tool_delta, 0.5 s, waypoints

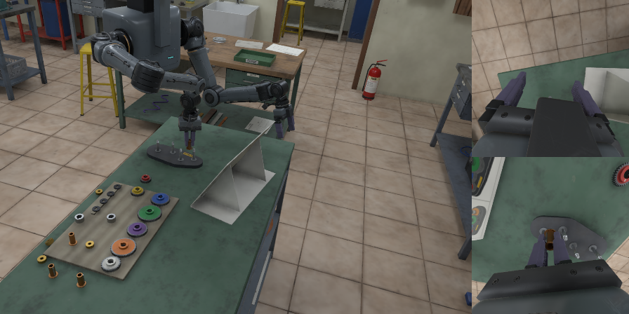R -135 901 1506, 0 100 0, -97 0 -24, 17. L 313 878 1631, 27 94 -20, -61 0 -80, 94. Base. Camera 1031, 4 54 84, 100 -8 0

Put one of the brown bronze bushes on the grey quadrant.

R475474510500500507483 L500500500 B500500500
